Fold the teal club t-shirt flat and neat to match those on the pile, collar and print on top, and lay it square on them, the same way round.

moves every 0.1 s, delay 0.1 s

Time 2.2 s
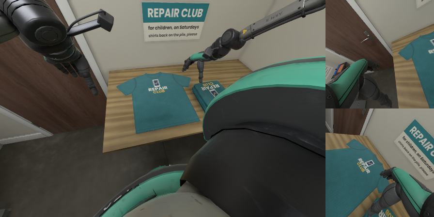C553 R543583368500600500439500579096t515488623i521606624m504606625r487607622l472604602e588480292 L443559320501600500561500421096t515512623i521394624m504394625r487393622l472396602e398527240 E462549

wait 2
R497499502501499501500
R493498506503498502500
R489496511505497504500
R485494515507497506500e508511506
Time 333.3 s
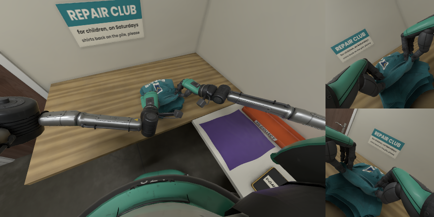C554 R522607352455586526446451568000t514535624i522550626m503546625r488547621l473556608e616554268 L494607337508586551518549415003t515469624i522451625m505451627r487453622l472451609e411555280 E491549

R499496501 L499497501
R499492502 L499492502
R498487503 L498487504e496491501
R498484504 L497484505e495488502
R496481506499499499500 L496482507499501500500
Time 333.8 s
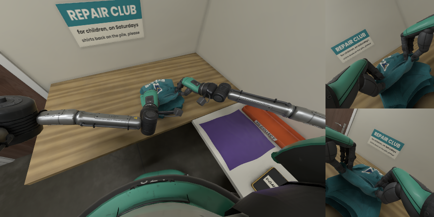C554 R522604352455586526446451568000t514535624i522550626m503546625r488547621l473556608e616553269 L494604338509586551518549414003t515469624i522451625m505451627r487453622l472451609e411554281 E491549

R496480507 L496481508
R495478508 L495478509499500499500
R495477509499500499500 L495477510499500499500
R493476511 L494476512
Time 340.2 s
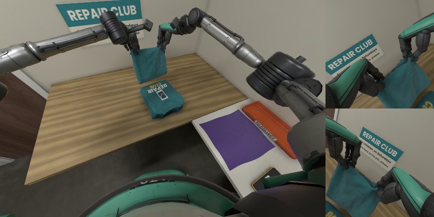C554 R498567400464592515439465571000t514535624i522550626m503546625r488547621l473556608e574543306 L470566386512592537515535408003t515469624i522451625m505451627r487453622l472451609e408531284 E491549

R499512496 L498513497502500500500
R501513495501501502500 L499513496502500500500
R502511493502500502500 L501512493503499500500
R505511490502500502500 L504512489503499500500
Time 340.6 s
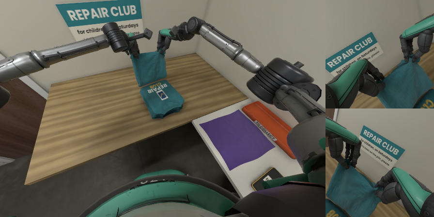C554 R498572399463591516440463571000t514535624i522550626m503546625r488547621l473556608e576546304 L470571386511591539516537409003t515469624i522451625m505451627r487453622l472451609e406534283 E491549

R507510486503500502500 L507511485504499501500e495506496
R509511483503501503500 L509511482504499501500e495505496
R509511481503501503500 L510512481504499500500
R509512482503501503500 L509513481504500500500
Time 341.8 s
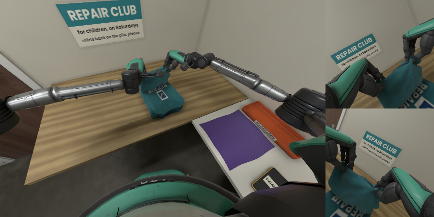C554 R507587381453584529447448567000t514535624i522550626m503546625r488547621l473556608e598557289 L479587367509583555518553417003t515468624i522451625m505451627r487453622l472451609e404546279 E491549

R508513484503501503500 L508515483504499501500
R509512484503501503500 L508514484505499500500
R508512484503501504500 L507513485505499501500
R508512485503500503500 L508513485505499501500
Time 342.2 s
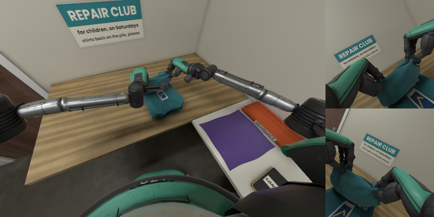C554 R510593375450580533451442565000t514535624i522550626m503546625r488547621l473556608e603559282 L482592360507580560518558420003t515468624i522451625m505451627r487453622l472451609e405551278 E491549

R507512485503500503500 L508513485504499501500e506509501
R507511486503501503500 L507512486504499500500
R506512487503501503500 L506511488504499500500
R506510488503501503500 L506511488504499500500
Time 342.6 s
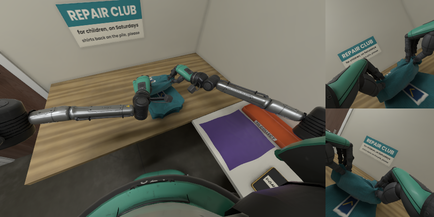C554 R513597369447576536454438563000t514535624i522550626m503546625r488547621l473556608e607562276 L485597354506576565519563424003t515468624i522451625m505451627r487453622l472451609e407555278 E491549

R506509489503500503500 L505510489504499501500
R505510490503500503500 L504510490504499501500
R505508492503501503500 L504509492504500501500
R504509492502501502500 L504509492504500500500
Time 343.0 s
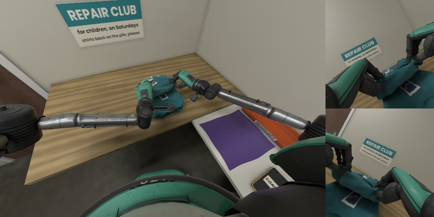C554 R515601365444572540457433560000t514535624i522550626m503546625r488547621l473556608e609563272 L487601350504572569519567428003t515468624i522451625m505451627r487453622l472451609e409559277 E491549

R503507493502500502500 L504507493504500500500
R503506495502500502500 L503506494
L502504497501499500500
R500501498
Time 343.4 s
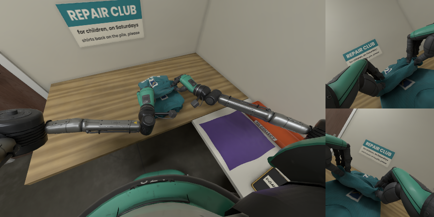C554 R517604362442569543459430559000t514535624i522550626m502546625r488547621l473556608e610564270 L489604348504569572519570432003t515468624i522451625m505451627r487453622l472451609e411562277 E491549

hold
hold
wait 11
R501500499t504526489i497483492m502494496r500502501l500502501 L500500499t503473489i497516492m500509494r500499500l500498500
R501501498t503511496i499498499m501505500r498512502l499509502 L500500498t502487496i499499500m499496499r500492500l498492502
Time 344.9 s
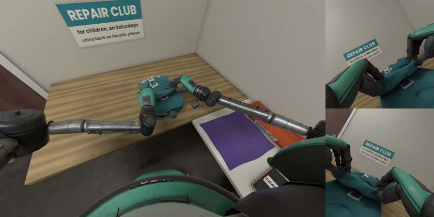C554 R516604362442569543460430559000t514535624i522550626m502546625r488547621l473556608e610564269 L489604347504569572520570432003t515468624i522451625m505451627r487453622l472451609e412563277 E491549

R501501497t501490500i500519501m501524501r498526502l499519501 L501501497t501507500i500481501m500479500r498474502l498475502
R501500497t501478501i500524500m500527501r499528501l500517501 L501501497t501518501i500472500m501472499r500471500l500473500
R501500497t501474501i498525498m501526500r501517499l499515499 L501500497t500523501i499474498m501477498l501481499e501498502
R501500497t500485500i499515498m501513499r502507498l501509499 L501500497t499514501i499485499r502490498l501489498
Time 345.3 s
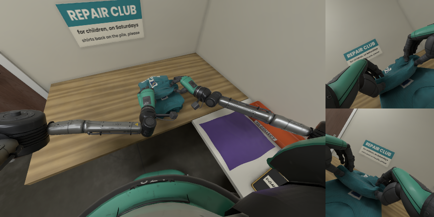C554 R517605361442569543460430559023t515528624i522565627m503566626r486570624l471573610e610564269 L489605347504569572520571432025t516473624i522435627m504432627r486430623l470430611e412563277 E491549

R501501497t500496500i499506499m501506499r501505498 L501500497t500504500i499496500m500497500r501496499l501494499
L502501497
R501501497 L501501497t500499500i500501500
R501500497 L501501497
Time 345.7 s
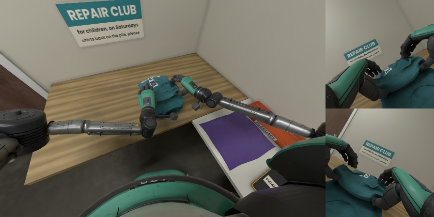C554 R517605360442569543460430559051t515514624i521580625m504579625r487579621l472582609e611564268 L489605345504569572520571432051t515486625i521420626m504421625r488420621l472419609e412563277 E491549

R501500497 L501500497
R501499498
R501500498 L501500498
R501500497 L501500497
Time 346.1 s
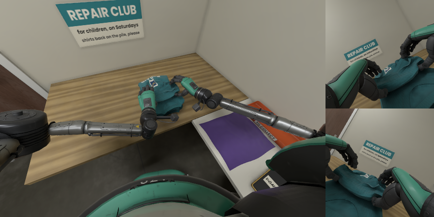C554 R518605359442569543460430559050t515514624i521580625m504579625r487580621l472582609e611564267 L490605344504569572520571432050t515486625i521421625m504421626r488420621l472418609e412563277 E491549

R501500497 L501500497
R501499497 L501499497
R502497496500500499500 L502498495499501500500
R503496494499500498500 L503496493498501500500
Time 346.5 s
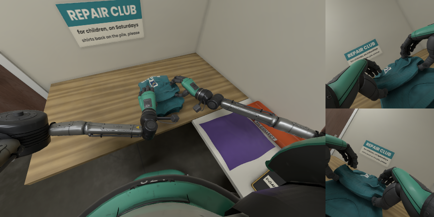C554 R518605358442569543460430559050t515514624i521580625m504579625r487580621l472582609e612564266 L490605343504569572520571432050t515486625i521421625m504421626r488420621l472418609e412564277 E491549

R503495492498500498500 L504494493497501500500
R503494492498499498500 L504493492497500500500
R504493493498499498500 L504493493497500500500
R504492494497499497500 L503492493496501500500
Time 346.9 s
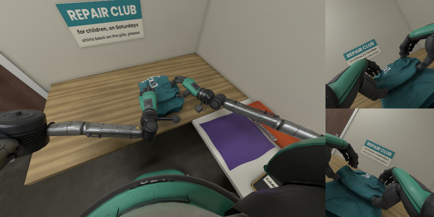C554 R519604355443571541458432560050t515514624i521580625m504579625r487580621l472582609e613564263 L492603341505571570519568429050t515486625i521421625m504421626r488420621l472418609e412563277 E491549

R502492494497499497500 L502491495496501500500
R500490496497499497500 L502490496495501500500e497492502
R500488499495499495500 L501489499492501499500e496489503
R499487501492499492500 L500486502489502499500
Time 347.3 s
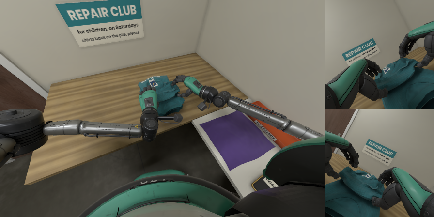C554 R521600353446575538454436562050t515514624i521580625m504579625r487580621l472582609e614564260 L493600338505575566518564425050t515486625i521421625m504421626r488420621l472418609e411562277 E491549

R499486503490498490500 L498486503487502498500
R497484505490498490500 L498483504487502498500
R497484505490498491500 L498484505486502498500
R497485505490498491500 L499484506486503499500
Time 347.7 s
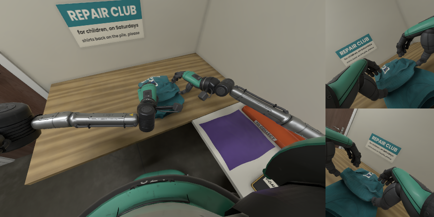C554 R520595353455585527446450568050t515514624i521579625m504579625r487580621l472582609e612566263 L492595339508585552518550415050t515486625i521421625m504421626r488420621l472418609e408557278 E491549

R497486505490497490500 L498487505486502499500
R497488505491497490500 L498488506487502499500
R497491506492498492500 L497491506489502499500e497488503
R496493506494499494500 L497493507492502499500e497489502
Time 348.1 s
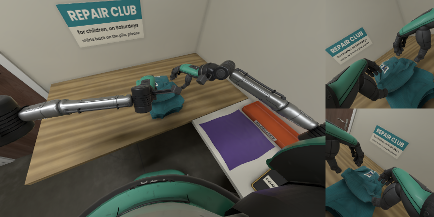C554 R520590355466593513438467571050t515514624i521579625m504579625r487580621l472582609e609564271 L492590340511593535516533407050t515486625i521421625m504421626r488420621l472418609e406552279 E491549

R496494507495499495500 L496494507493501499500
R496495508495499495500 L496494508493501499500
R496497509495499496500 L497496508494501499500
R495497509496499496500 L496497509494501499500
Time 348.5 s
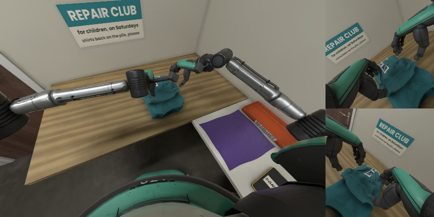C554 R518588357473596505435478573050t515514624i521579625m504579625r487580621l472582609e604564278 L491588343513596524514522404050t515486625i521421625m504421626r488420621l472418609e405549279 E491549

R496497508497499496500 L497498508495501499500
R496498506497499496500 L497498507496501499500
R498499504 L498498504
L499498502499500500500
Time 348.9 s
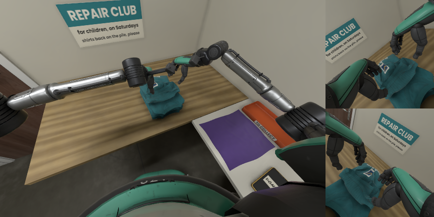C554 R517588361478598499433485573050t515514624i521579625m504579625r487580621l472582609e599564283 L489587346514598517513515402050t515486625i521421625m504421626r488420621l472418609e405547280 E491549

hold
hold
hold
R499500502499500499500t500495500i500505500m500505500r500505500l500505500 L498501501498500500500t500505500i500494500m500494500r500495500l500494500
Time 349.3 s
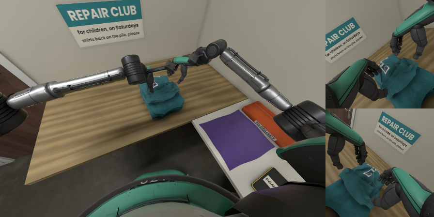C554 R517587361479598499433486573050t515514624i521580625m504579625r487580621l472582609e599564284 L489587346514598516513514402050t515486625i521421625m504421626r488420621l472418609e405547280 E491549

R498501505498500498500t500489500i500511500m500511500r500510500l501508500 L495502503497500500500t500511500i500489500m500489500r500489500l501490499
R497502507497499497500t500485500i500515500m500515500r500514500l500511498 L493503506496501499500t500515500i500485500m500484500r500485500l501488497
R496503508496499496500t500483500i500515500m500517500r500516500l500512496 L492504507495501499500t500517500i500485500m500483500r500487500l500487495
R496504509496499496500t500486499i500511500m500515500r500514500l500511495 L492505507493501499500t500515499i500488500m500486500r500488500l500492496
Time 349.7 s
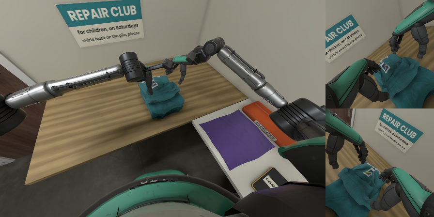C554 R516588363482598495432491572076t515502625i521593625m504592625r487593622l472593608e596563286 L487588348515598511512510401077t515499625i521407626m504407626r488407622l473407608e405547280 E491549

R496505509496499495500t500491499r500510500l500508496 L492506507493501500500r500492500l500493497
R496506508495499494500m500504500l500505497 L492507506493501500500i500496499m500496499r500494500l500495498
R496507507494499494500i500503500 L493507505492501500500
R497508505495499495500 L495508503493501499500r500498500
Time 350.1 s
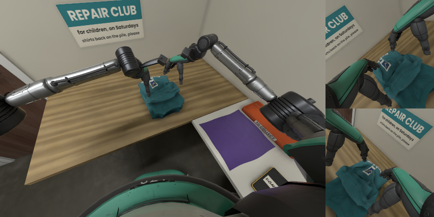C554 R515591366489599488430501572096t515490624i521601625m504604625r487605622l473600604e590562291 L484591350515599501511500401096t515510624i521397625m504396625r488396622l472398603e405547279 E491549

R499509502497500496500 L498509501495501499500e501499501
R500511500 L500511499
R501511498 L501511498499500500500
R501513498 L501513497
